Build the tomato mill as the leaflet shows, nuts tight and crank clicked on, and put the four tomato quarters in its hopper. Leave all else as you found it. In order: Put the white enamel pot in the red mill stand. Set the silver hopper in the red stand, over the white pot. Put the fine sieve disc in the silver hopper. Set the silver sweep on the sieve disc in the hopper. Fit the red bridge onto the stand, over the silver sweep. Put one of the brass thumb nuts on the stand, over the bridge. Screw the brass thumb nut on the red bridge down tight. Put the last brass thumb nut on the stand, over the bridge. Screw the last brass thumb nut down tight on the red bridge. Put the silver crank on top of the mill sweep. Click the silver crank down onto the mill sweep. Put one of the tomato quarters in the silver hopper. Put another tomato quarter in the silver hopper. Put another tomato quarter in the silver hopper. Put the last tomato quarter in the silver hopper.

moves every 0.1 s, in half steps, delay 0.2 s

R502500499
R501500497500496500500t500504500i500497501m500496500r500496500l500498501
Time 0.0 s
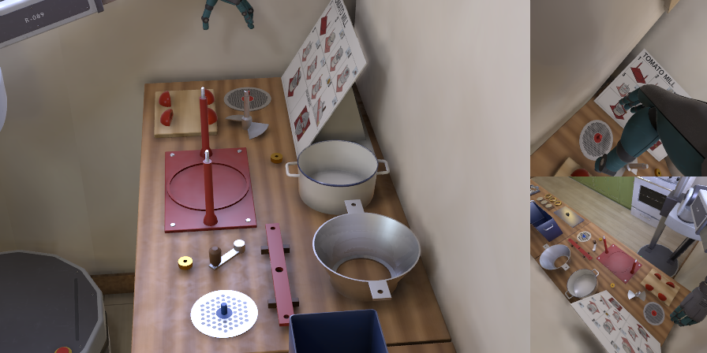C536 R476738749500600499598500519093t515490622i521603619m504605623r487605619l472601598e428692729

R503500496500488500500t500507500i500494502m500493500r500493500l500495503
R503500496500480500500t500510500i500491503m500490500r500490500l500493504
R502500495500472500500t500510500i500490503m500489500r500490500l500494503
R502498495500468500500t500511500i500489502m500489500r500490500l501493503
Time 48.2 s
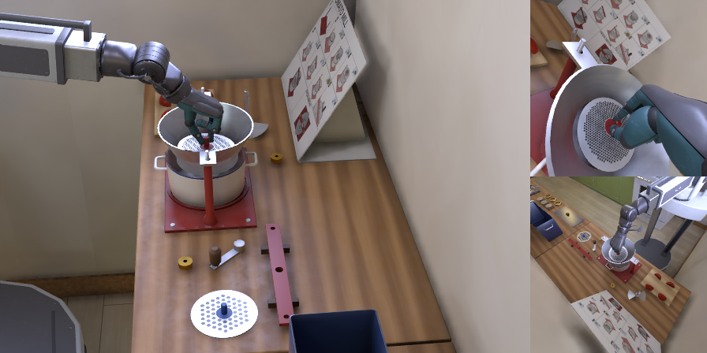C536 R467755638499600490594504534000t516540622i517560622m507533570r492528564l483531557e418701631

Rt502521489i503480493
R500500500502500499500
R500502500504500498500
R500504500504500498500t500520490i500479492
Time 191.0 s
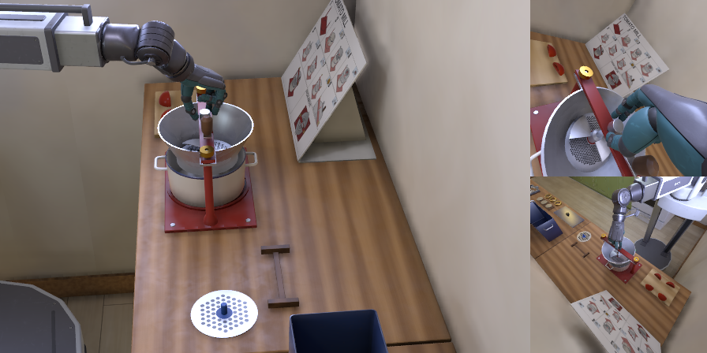C536 R467739639500600499580500560030t515525622i524568623m507572623r492529569l483531560e422689623

R502480499r499502504l500501502
R501466502r500501503l500501502
R500466513l500501502
R500474531l500501504
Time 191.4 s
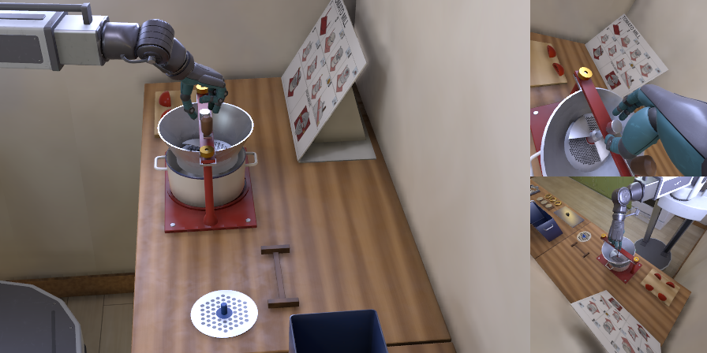C536 R467737639500600499580501560035t515522622i524573623m507573623r491531576l482531567e422687623

R497480560r500500501
R496486585l500500501
R495494597502502499500l501500501
R496502598502506499500
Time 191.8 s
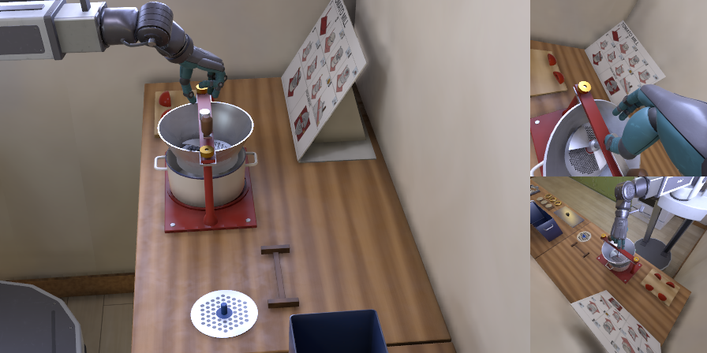C536 R466730646500600499580501560036t515522622i524573623m507573623r491531578l482532570e422682629

R497512600502512499500
R498520598502516499500
R499528595502518499500
R500536592500518500500
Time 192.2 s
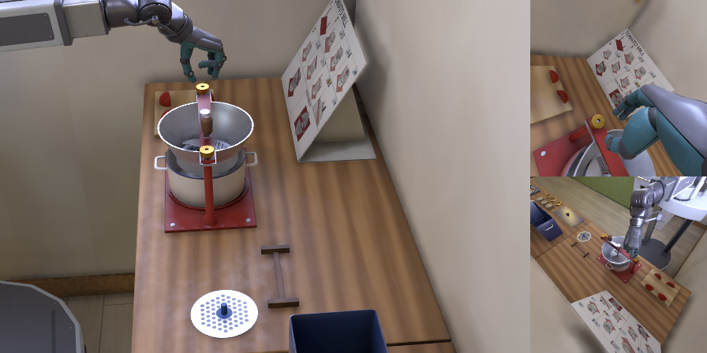C536 R465731668500600499583500556036t515522622i524573623m507573623r491531579l482532570e419682647

R500546588500518500500
R500554583502518499500
R501562576503518501500
R501570569503518501500
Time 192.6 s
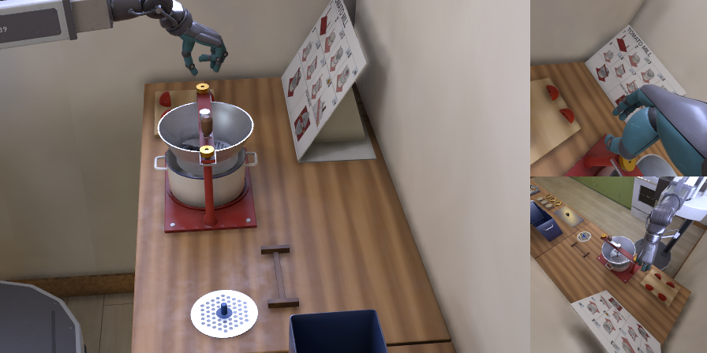C536 R465739689500600499590500543036t515522622i524573623m507573623r491531579l482532571e417689667

R503578559502516499500
R503584550500514500500
R504586538500510500500
R504580525
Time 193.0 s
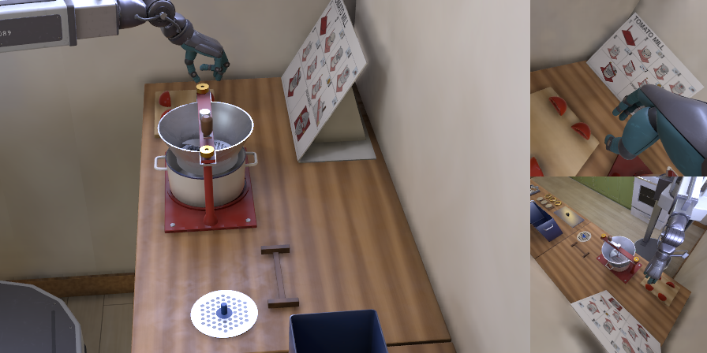C536 R465754704500600500595500531036t515522622i524573623m507573623r491531579l482532571e417702682

R503562514
R502540504
R502520499
hold
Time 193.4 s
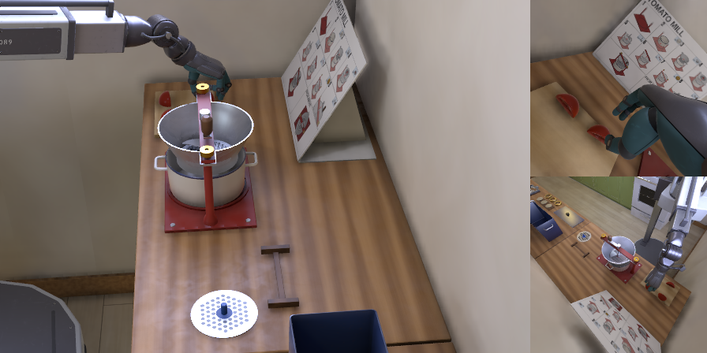C536 R465771711500600500596500526036t515522622i524573623m507573623r491531579l482532571e418716689

hold
R501502497
R500518496500502500500
R500532496500504500500t500502500i500498500m500497500
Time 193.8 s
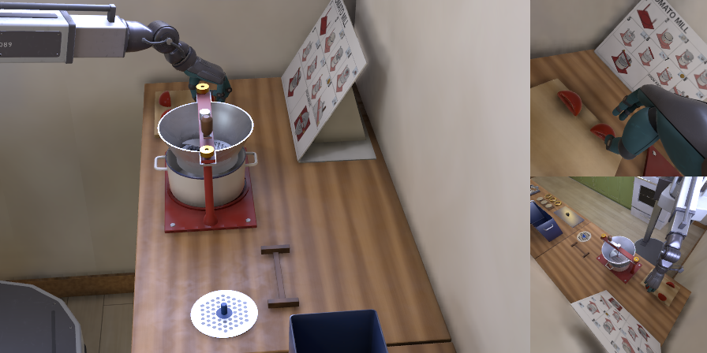C536 R465774711500600500596500527036t515522622i524573623m507573623r491531579l482532571e418718689

R501536497t500506500i500495500m500493500
R502532499i500495500
R501520497t499505500i500495500m500493500
Rt499505500i500495500m500493500
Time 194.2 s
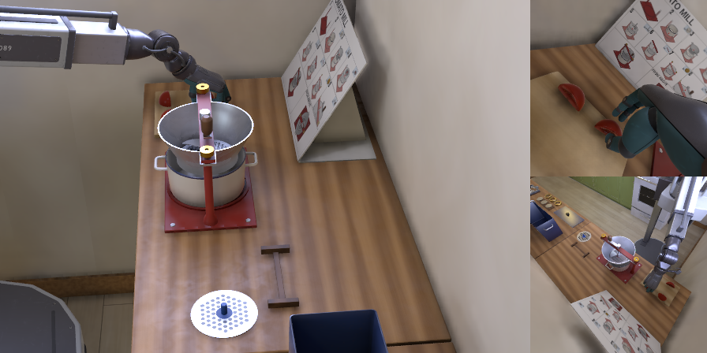C536 R465781710500600500597500525028t516526622i524569623m507569623r491531579l482532571e417723689

Rt500504500i500495500m500493500
Rt500505499i500494499m500493499
Rt500507499i500494499m499497499
Rt500503499
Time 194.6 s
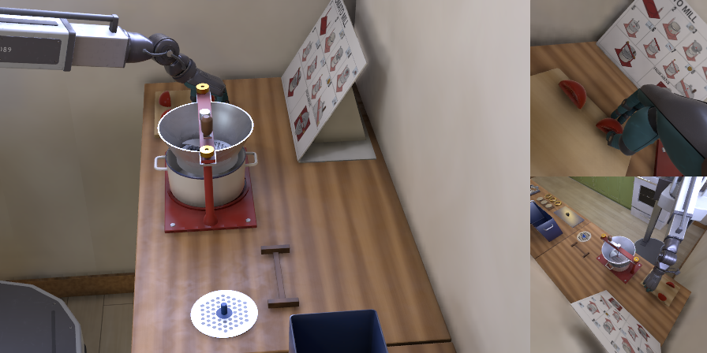C536 R465782710500600500597500525021t515528623i524565623m507564624r491531579l482532571e418725689

hold
Ri499494499
Ri499494499m500498499
Rt501505499i499498500m500497499
Rt501510497i499497499m500494498r500499497l501500498
Ri499496499r500499496l501499496
R502498499r500499496
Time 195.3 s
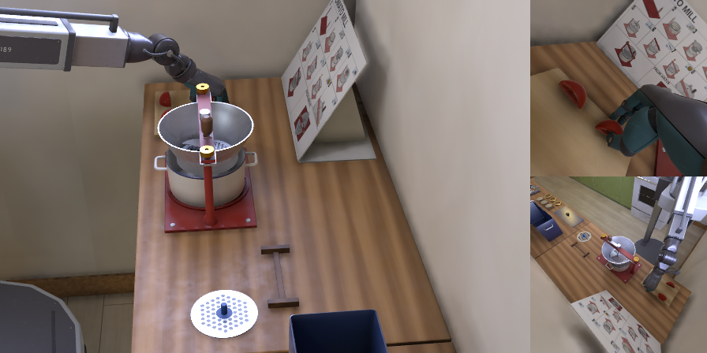C536 R465782710500600500597500525021t514526623i524562623m506563624r491531579l482532571e418725689

R502478499r500499496l501499496
R501454497500502500500r500499496l501499496
R498428492502510499500r500499496
R497412486502518499500r500499496l501500497
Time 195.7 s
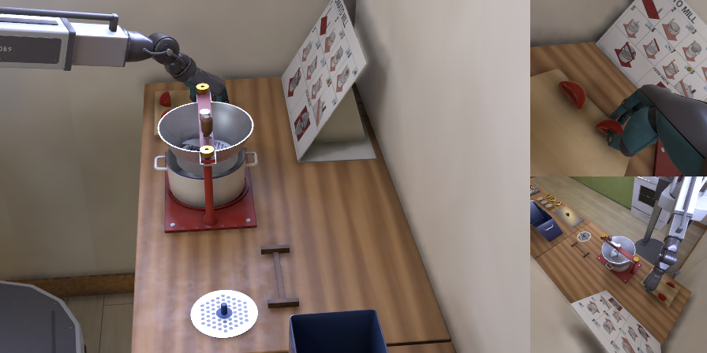C536 R465780710500600500597500525020t514527622i524562623m506563624r492530575l483531566e417723689

R495412478504528498500r500499496
R495422473504534498500
R494430470504536498500r500500497
R493434465504536498500
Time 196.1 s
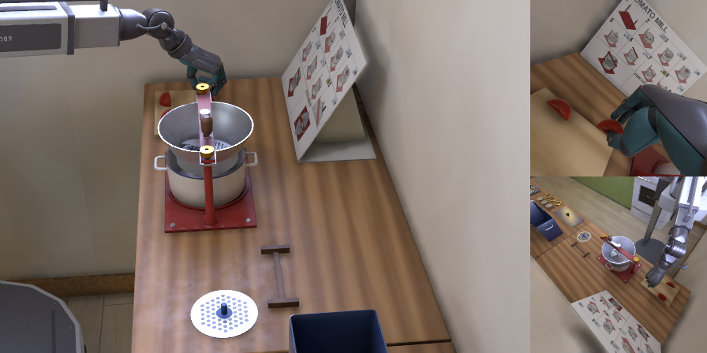C536 R464762708502600502599498512020t514527622i524562623m506563624r492529570l483531562e414709689

R493436459503536496500
R493438456503536496500
R493442452503536496500
R492448445503536496500
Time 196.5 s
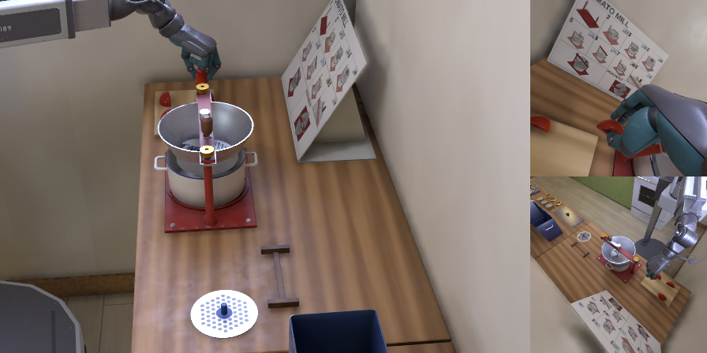C536 R462747700504600504599496484020t514528622i524562623m506563624r492529569l483531561e410697688

R491452442500536496500
R491456439500536496500
R491462435501536497500
R491468430501536497500
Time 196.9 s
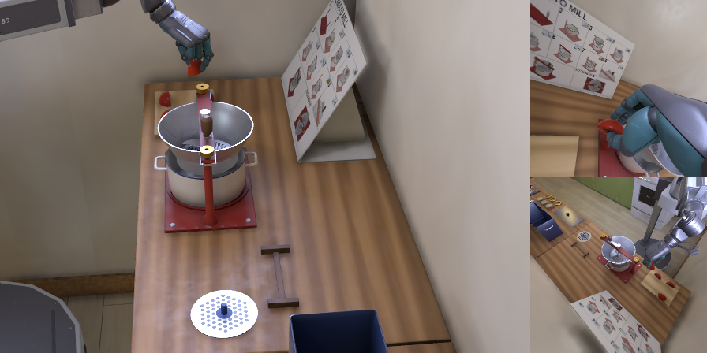C536 R460735689509600504590493458020t514528622i524562623m506563624r492529569l483531561e407688684

R492474428500536496500
R492480428500536496500
R491488426500536496500
R493494425498534496500
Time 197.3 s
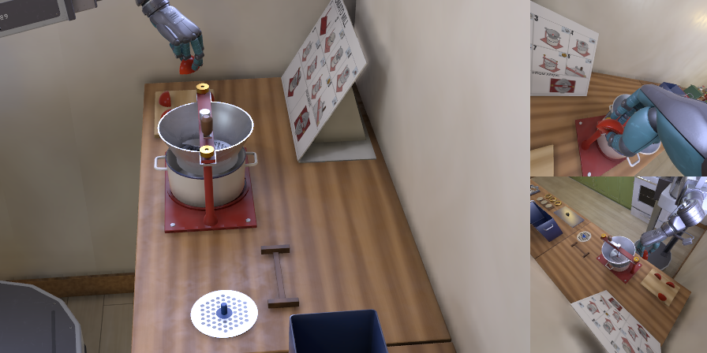C536 R458727674513599502575491434020t514528622i524562623m506563624r492529569l483531561e405682678

R494500422498536496500
R495506424498536496500
R495512424498536496500
R496520426496536497500
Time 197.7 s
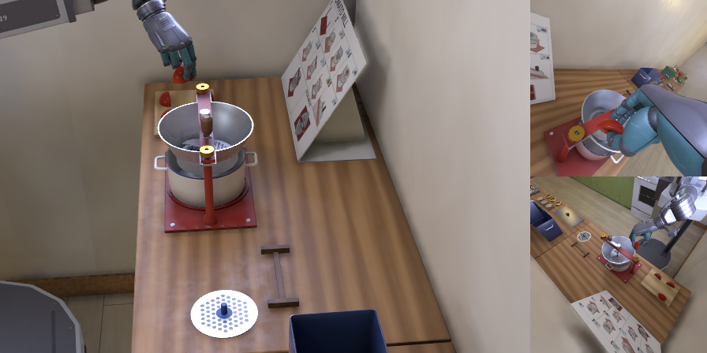C536 R456725658517599498554489417020t514528622i524562623m506563624r492529569l483531561e406681671

R499528428495536496500
R500534430497536495500
R502548434498530496500
R505558444497522499500
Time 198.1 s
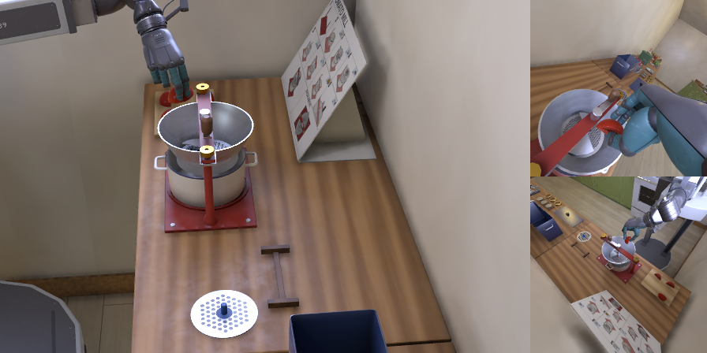C536 R455729641519598492529486405020t514528622i524562623m506563624r492529569l483531561e410685664

R510564466498514501500
R515564490
R518564504
R515560508i499496499m500495498
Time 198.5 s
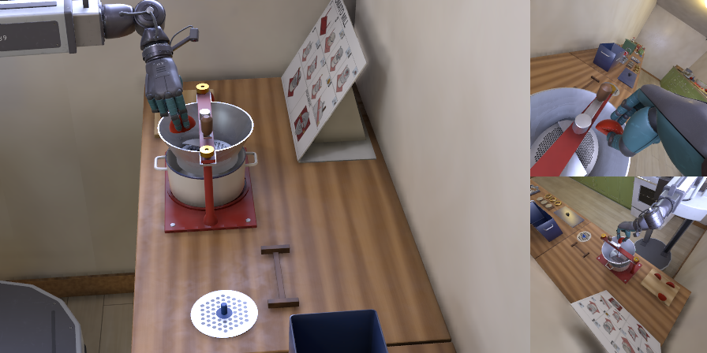C536 R456741630519597487512485402020t514528622i524562623m506563624r492529569l483531561e415696658

R513550507t501506499i499499500m500499499r500501501l500500502
R509536504t501499499i499506500m500505499r500502505
R505520502t501495500i500510500m500509499r499501507l499501508
Rt500494500i500509500m500509499r499501507
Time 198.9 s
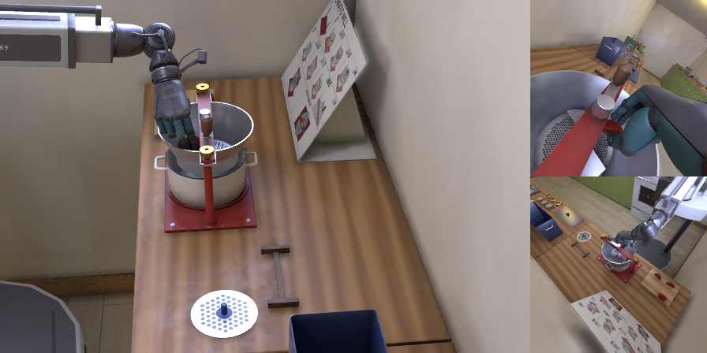C536 R459754631519597487511485402020t514528622i524563623m506563624r492529569l483531561e418706659

Rt500495500m500506500r500501503l499502507
R502500499i500502500r500501502l499502505
R501496497l499502505
R495478496
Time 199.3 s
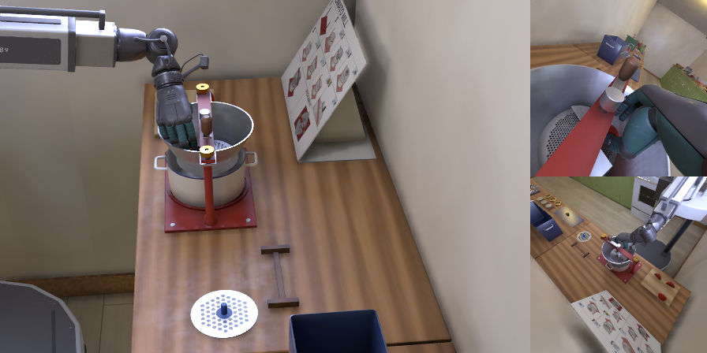C536 R459756631519597487511485402035t515523622i524573623m506573623r491531577l482531568e419708659

R489454492l500501503
R484436490l500500501
R483432493l501500499
R487444509500498500500
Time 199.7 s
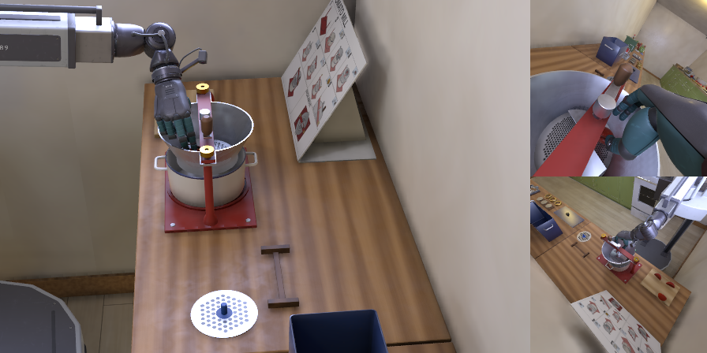C536 R458751630519597487511485402036t515522622i524573623m506573623r491532579l481533572e418704659

R491460531500496500500
R493468562501484502500
R491472588503474505500
R488480600504468507500
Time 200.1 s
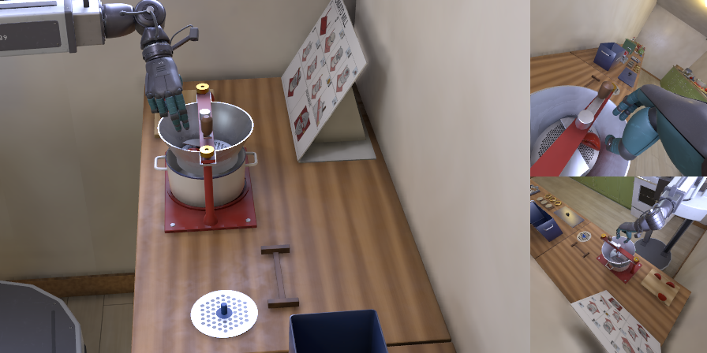C536 R455739633519597488513485402036t515522622i524573623m506573623r491532579l482533571e414694660

R486490601504464507500
R486500599502462508500
R484508600502462508500
R483520599504462507500
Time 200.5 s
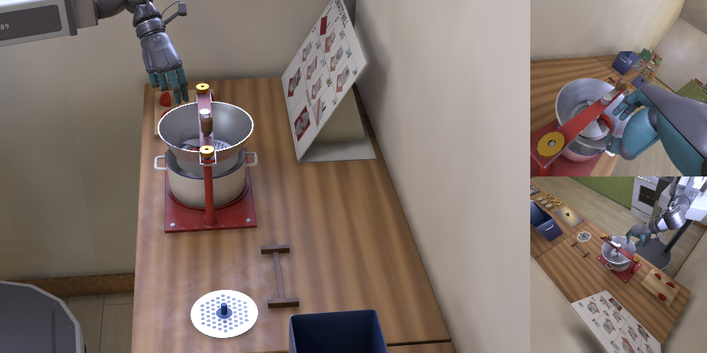C536 R452734654517598494536488407036t515522622i524573623m506573623r491532578l482533571e407689673

R481528595504462507500
R480536593502462508500
R480546589502462508500
R480556584500462509500
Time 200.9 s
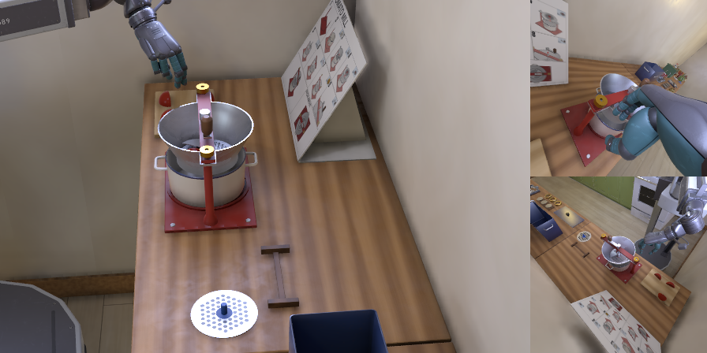C536 R447738676513599498561491421036t515522622i524573623m506573623r491532578l482533571e399691684

R479562578500462509500
R478572572500464509500
R479580565500464509500
R483586554499466507500
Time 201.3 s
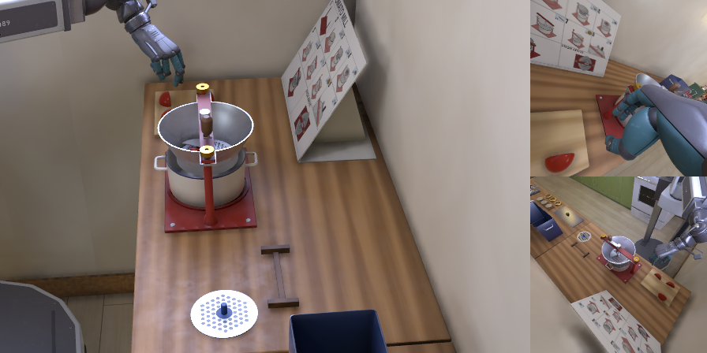C536 R442749695507600500581495442036t515522622i524573623m506573623r491532578l482533571e394699694

R484584539498472505500
R490570525500482504500
R497550511501492502500
R501526502
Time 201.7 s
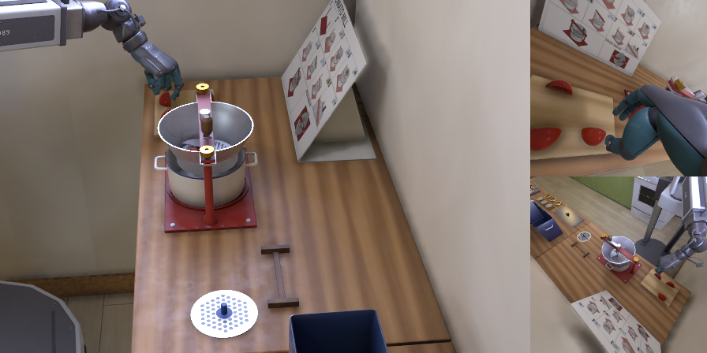C536 R437767707501600499593498464036t515522622i524573623m506573623r491532578l482533571e390712699

hold
R501500497
R501500497
R501504497
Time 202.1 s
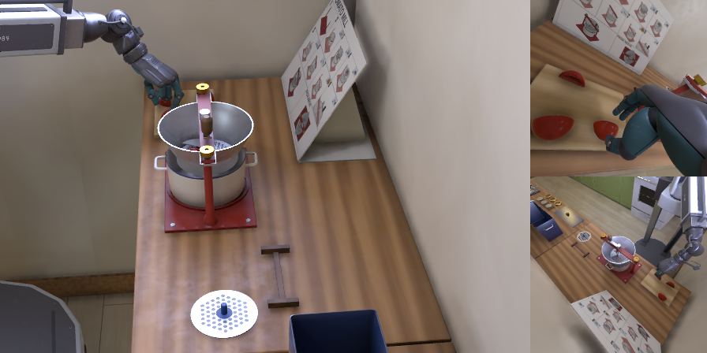C536 R437774709501600499594499467036t515522622i524573623m506573623r491532578l482533571e390717700

R502518495501498502500
R504534494t500501500i500498500m500498500
R504538495501498502500t500505500i500495500m500495500
R504534498m500495500
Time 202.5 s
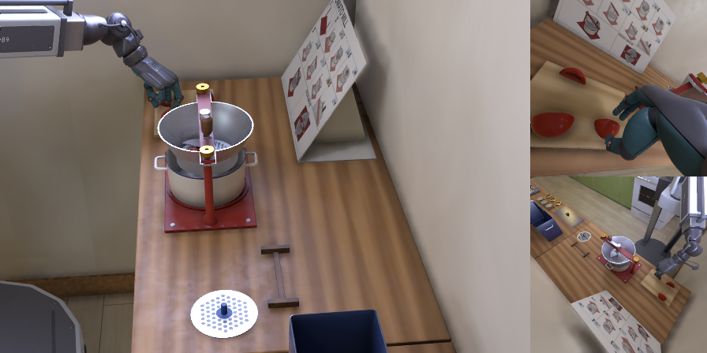C536 R437777708500600500595500468036t515522622i524573623m506573623r491532578l482533571e390719699

R502520499t500504500i500495500m500495500
Rt500504500i500495500m500495500
Ri500495500m500495500
Rt500504500i500495499m500494499
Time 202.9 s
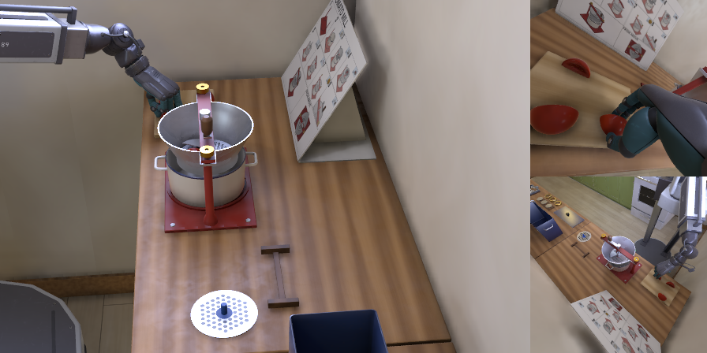C536 R437782708500600500595500468027t515526622i524567623m506568623r491532578l482533571e391724699

Rt500505500i500495499m500498499
Rt500501500i500495499
hold
hold
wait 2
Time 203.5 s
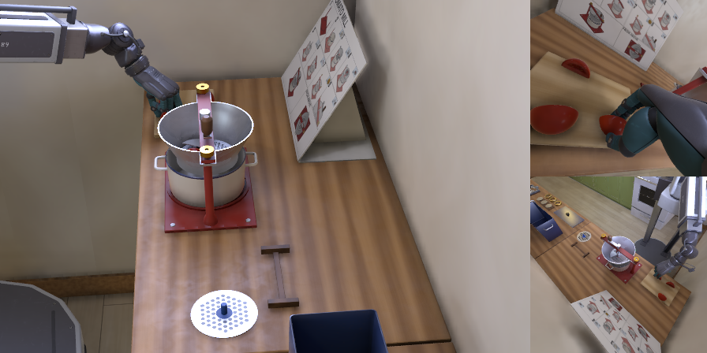C536 R437782708500600500595500468025t515525623i524563623m507568623r491532578l482533571e391724699

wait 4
Rt500506499i499499500m500497499r500500499l501500499
Rt501509498i499498500m500496499r500499496l501499496
hold
Rm499495499r500499496l502499496
R501498497i499496499r500499496l502499496
R501480497r500499496
R504458495500502500500r500499496l501500497
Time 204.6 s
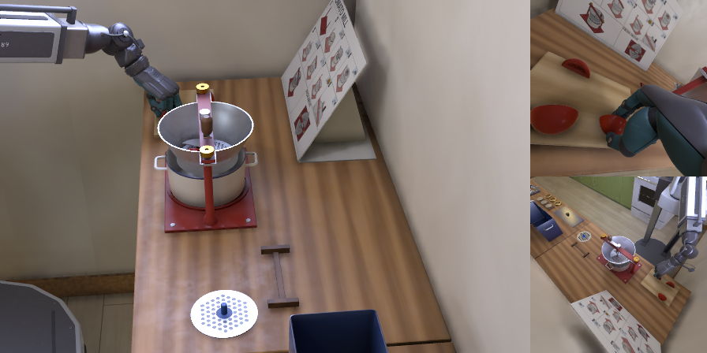C536 R437782708500600500595500468024t515527622i524564623m507568623r491531575l482531567e391724699

R513432486r500499496
R521414476498504501500r500499496l500500498
R527408466495512503500
R534410460492520502500t500509498r500500497
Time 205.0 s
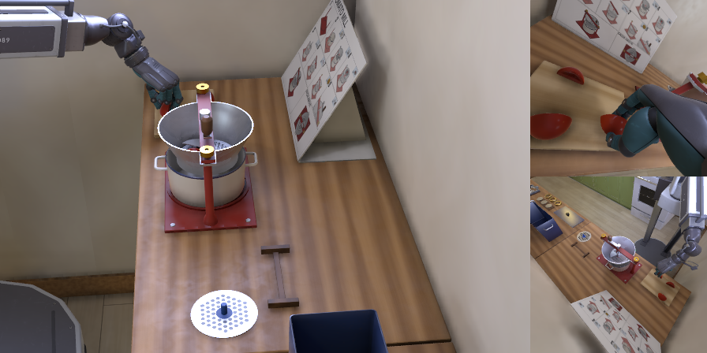C536 R438773707500600500595500467024t515526622i524564623m506567623r492529571l483531562e391716698

R538416456489528501500
R542420450487532502500
R545424443486532503500
R547430438487532505500
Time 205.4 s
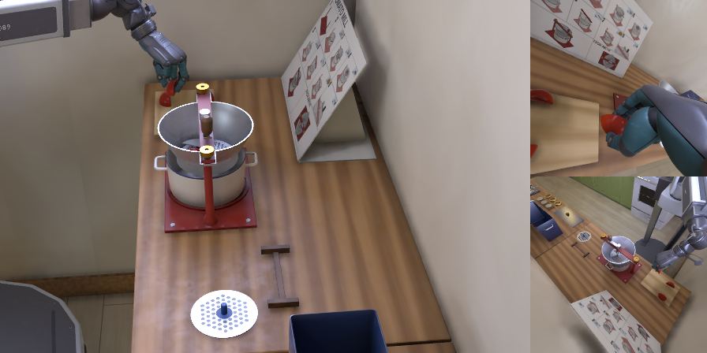C536 R444753699498600495589499454024t515526622i524563623m506567624r492529569l483531561e399701697

R550438432487534505500
R553446428487534505500
R556452424488532506500
R556460420488532508500
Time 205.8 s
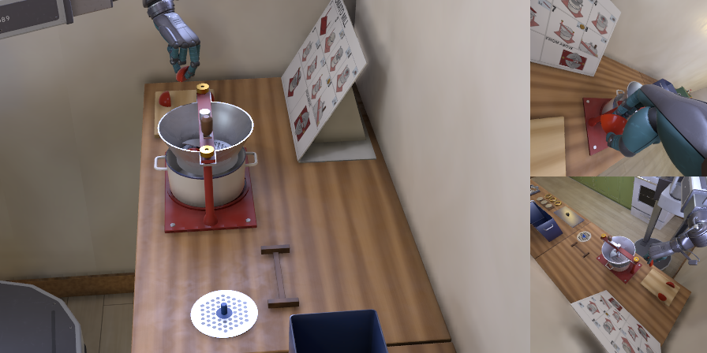C536 R454738685493599487575497434024t515527623i524563623m506567624r492529568l483531561e413689695

R557470415488534508500
R557480413488534508500
R558490412488532508500
R556502411488532508500
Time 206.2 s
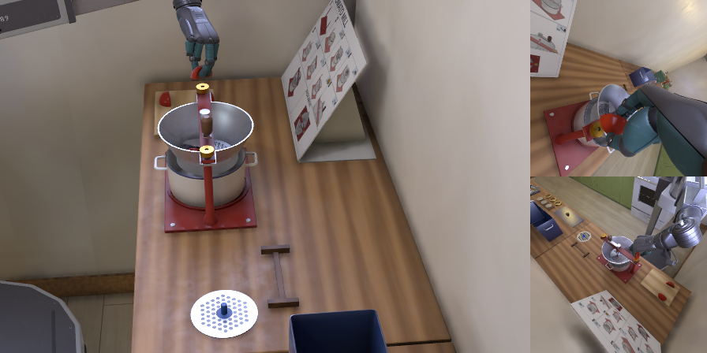C536 R465729668483597482557494418024t515527623i524563623m506567624r492529568l483531561e432682688

R551518411491532509500
R548532413491530509500
R538546425493522508500
R526558437496514505500
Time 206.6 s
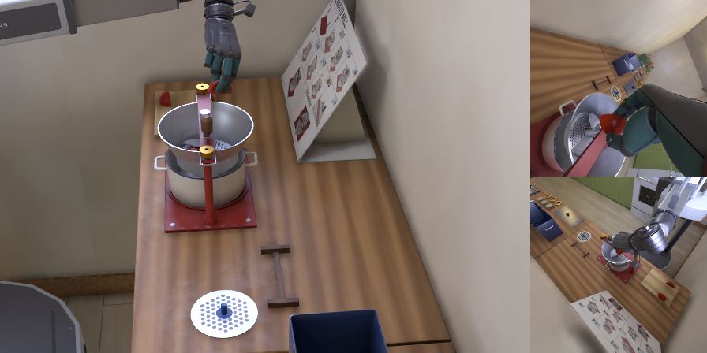C536 R477729648472594480535491407024t515527623i524563623m506567624r492529568l483531561e454684676

R507566461
R493568481
R485564492
R485558497500500500500t501508498
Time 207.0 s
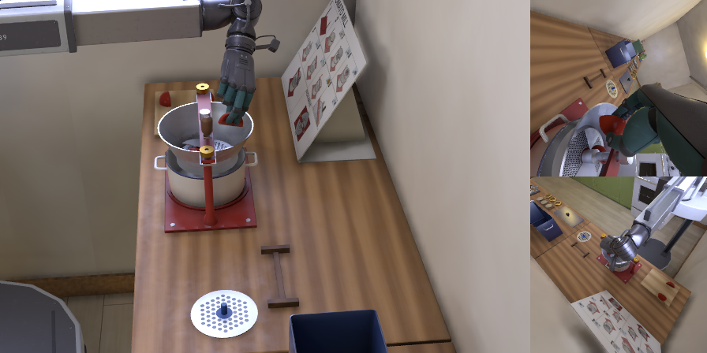C536 R482741635465592481524489403024t515527623i524563623m506567624r492529568l483531561e465695666

R487548497t501505498i500499500m500498499r500501501l501500502
R492538497t500500499i500505500m500502499r500500504l501500505
R497522499t500496499i500509500m500505499r500500506l500501508
R500506500t500495500i500509500m500505499r499500505
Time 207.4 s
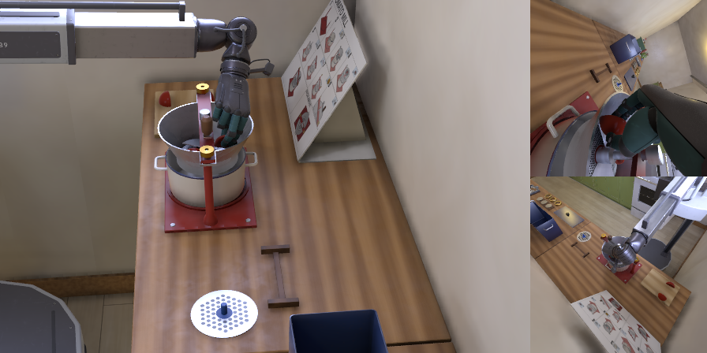C536 R479754634465592481524489403024t515526622i524564623m506568624r492529569l483531561e462707665

Rr499501503l499501505
Ri500502500r500501502
Rr500501502l500501502
R503490501r500501501l500501502
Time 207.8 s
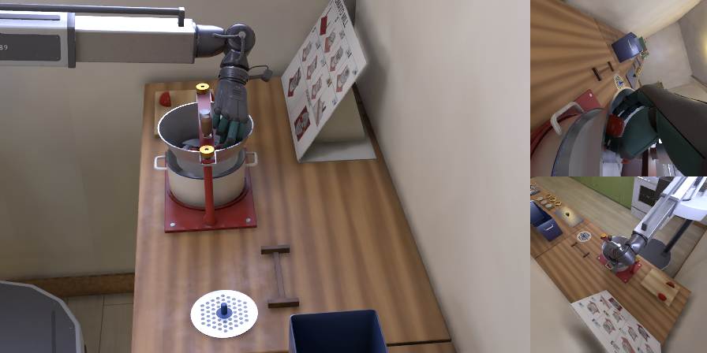C536 R478757634466592481524489404036t515522622i524573623m506573622r491530576l482531568e461709665

R507470501
R514448502
R517432503
R516432510
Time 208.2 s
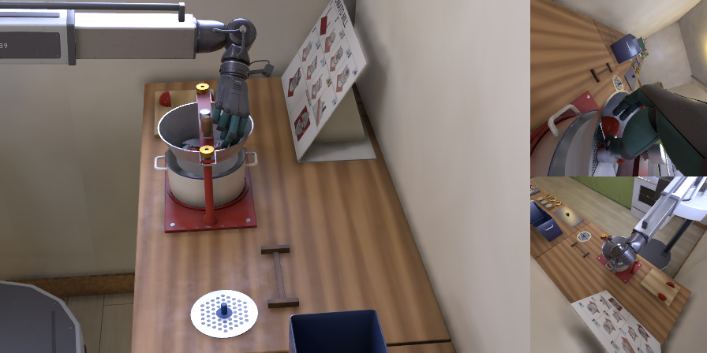C536 R479752634466592481524489403037t515522622i524573623m506574622r491531578l481532570e462706665

R513450525500498500500
R507466546501492497500
R501476573503482496500
R495482592505472493500
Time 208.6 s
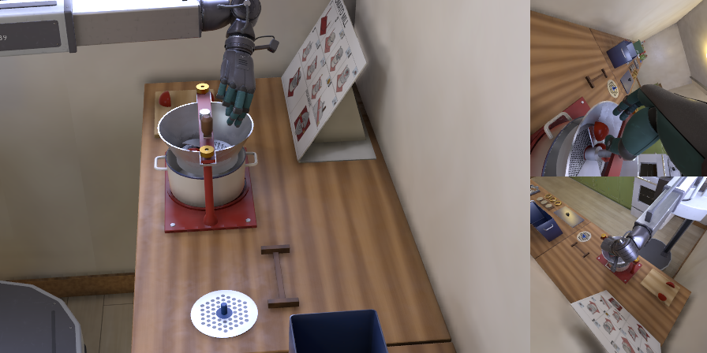C536 R482739638466592481525489404037t515522622i524573623m506574622r491531578l481532570e465695668

R493490596507468492500
R491498592507466492500
R490504590508464494500
R487508590510464493500
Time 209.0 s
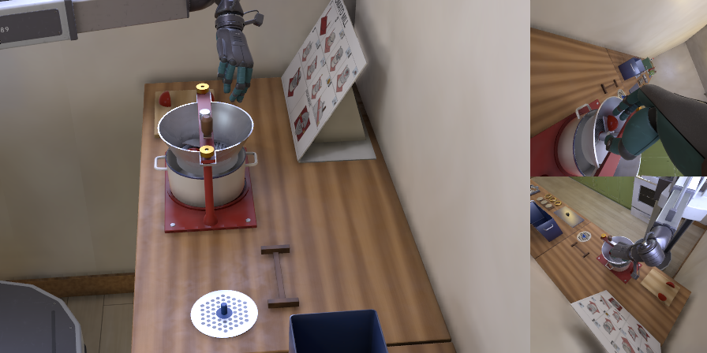C536 R482736658475594478544490411037t515522622i524573623m506574622r491531578l481532570e456690682

R486512588510464493500
R486516588510464493500
R484522587511466495500
R483526585512466496500
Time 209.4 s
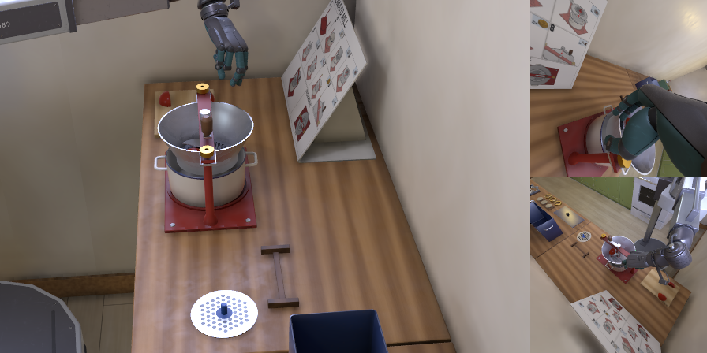C536 R479738678487597478567492426037t515522622i524573623m506574622r491531578l481532570e443690695

R481530582512464496500
R480536580512464496500
R479540578513464498500
R478542576513464498500
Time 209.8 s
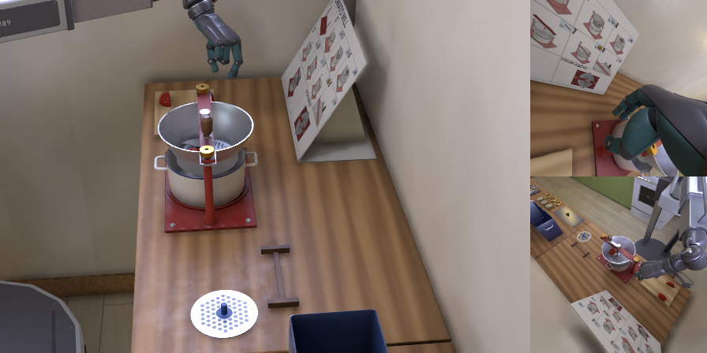C536 R475744697495598483584495446037t515522622i524573623m506574622r491531578l481532570e432694704

R478546572513464498500
R477550570513464500500
R476554568512466501500
R475558566512466501500
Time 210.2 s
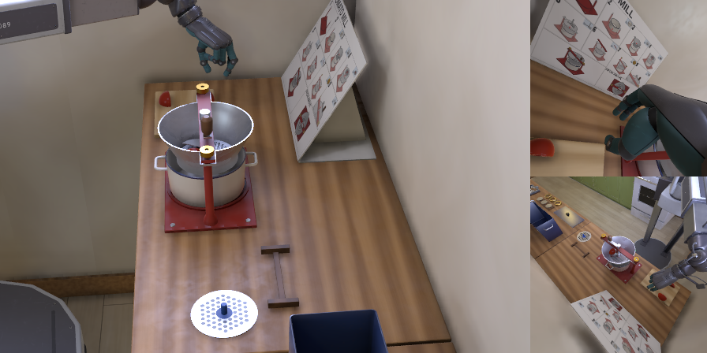C536 R470754715500600490596497471037t515522622i524573623m506574622r491531578l481532570e423701710

R476564559513470503500
R479562551510476502500
R484550535505486502500
R491536518
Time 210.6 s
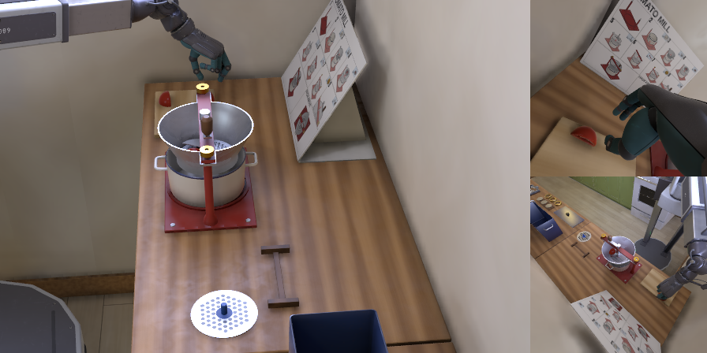C536 R464767730500600498600500494037t515522622i524573623m506574622r491531578l481532570e417711713

R498518505
hold
hold
hold
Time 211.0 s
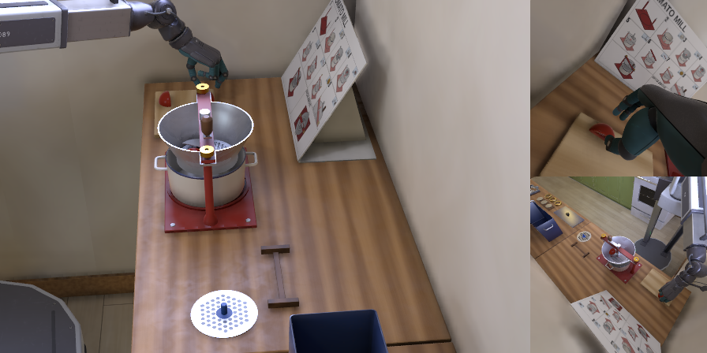C536 R463773734500600500600500498037t515522622i524573623m506574622r491531578l481532570e415718716

hold
R502518499500498500500
R502536499t500502500i500498500m500499500
R501540497t500505500i500494500m500496500
R501536497500498500500
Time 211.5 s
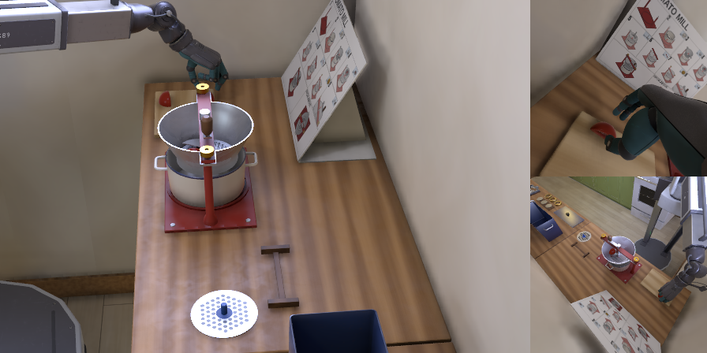C536 R463776734500600499600500499037t515522622i524573623m506574622r491531578l481532570e416719716

R502520499t500505500i500494500m500496500
Rt500504500i500494500m500496500
Rt499504500i500494500m500496501
R501500497t499504500i500494499m500496500
